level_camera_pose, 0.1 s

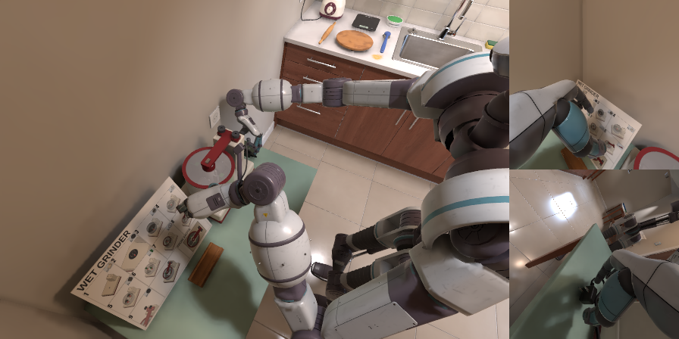R 9 987 839, -24 87 -44, 88 0 -48, 40, tips 21 16 153, 21 100 155, 9 54 92. L -137 665 366, -36 82 45, 80 2 60, 45, tips 21 -13 153, 21 -103 155, 9 -54 93. Base. Camera 1030, 4 81 59, 100 -4 0
R502747460476587456588500452040t500500500i500500500m500500500 L466666342464582545580502560045t500500500i500500500m500500500 B500500500

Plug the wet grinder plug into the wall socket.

R502747459476587456588500452040m500500499 Li501500500
